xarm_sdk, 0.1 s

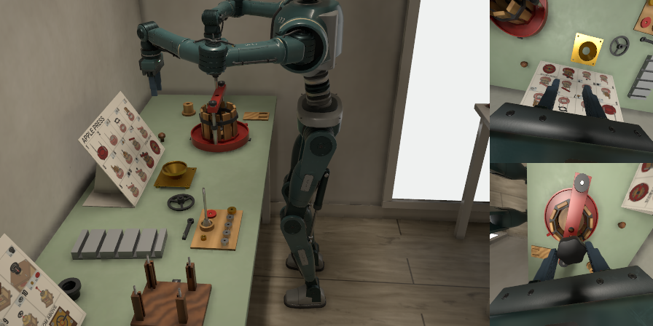R 393 -51 312, 0 0 -100, 90 43 0, 53. L 560 223 334, 0 1 -100, 1 100 1, 44. Base. Camera 43 1803 973, 11 -86 -51, -99 -11 -4
right.set_servo_cartesian([393.1, -50.9, 311.9, -179.9, 0.1, 115.5])
right.set_gripper_position(406)
left.set_servo_cartesian([559.7, 222.6, 334.5, 179.5, -0.3, 179.2])
left.set_gripper_position(343)
base.move(0.0, 0.0, 0.0)

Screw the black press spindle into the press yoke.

right.set_servo_cartesian([389.1, -46.0, 293.9, -179.8, 0.0, 119.6])
right.set_gripper_position(333)
left.set_servo_cartesian([559.6, 222.5, 334.5, 179.5, -0.2, 179.2])
base.move(0.0, 0.1, 0.0)
